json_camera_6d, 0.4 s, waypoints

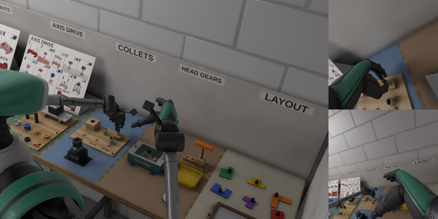R -50 11 1152, -62 2 78, 62 -60 51, 96, tips 15 -12 123, 21 106 124, 4 106 125, -13 107 122, -28 104 102. L -208 85 1744, -10 81 57, -20 55 -81, 16, tips 16 -34 122, 23 -66 124, 6 -64 124, -10 -40 64, -22 -39 58. Base. Camera 1148, 10 -82 -57
{"right": {"position": [-0.050, 0.011, 1.152], "rotation": [-0.482, -0.798, -0.362, 0.618, -0.603, 0.505], "gripper": 0.096, "thumb": [0.015, -0.012, 0.123], "index": [0.021, 0.106, 0.124], "middle": [0.004, 0.106, 0.125], "ring": [-0.013, 0.107, 0.122], "little": [-0.028, 0.104, 0.102]}, "left": {"position": [-0.208, 0.085, 1.744], "rotation": [0.975, 0.194, -0.106, -0.197, 0.547, -0.814], "gripper": 0.016, "thumb": [0.016, -0.034, 0.122], "index": [0.023, -0.066, 0.124], "middle": [0.006, -0.064, 0.124], "ring": [-0.010, -0.040, 0.064], "little": [-0.022, -0.039, 0.058]}, "base": [0.000, 0.000, 0.000]}

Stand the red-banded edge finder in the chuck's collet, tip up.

{"right": {"position": [-0.050, 0.011, 1.152], "rotation": [-0.482, -0.798, -0.362, 0.618, -0.603, 0.505], "gripper": 0.096, "thumb": [0.015, -0.012, 0.123], "index": [0.021, 0.106, 0.124], "middle": [0.004, 0.106, 0.125], "ring": [-0.013, 0.107, 0.122], "little": [-0.028, 0.104, 0.102]}, "left": {"position": [-0.208, 0.085, 1.744], "rotation": [0.975, 0.194, -0.105, -0.197, 0.547, -0.813], "gripper": 0.016, "thumb": [0.015, -0.032, 0.124], "index": [0.024, -0.063, 0.125], "middle": [0.006, -0.062, 0.125], "ring": [-0.010, -0.040, 0.067], "little": [-0.022, -0.039, 0.060]}, "base": [0.000, 0.000, 0.000]}
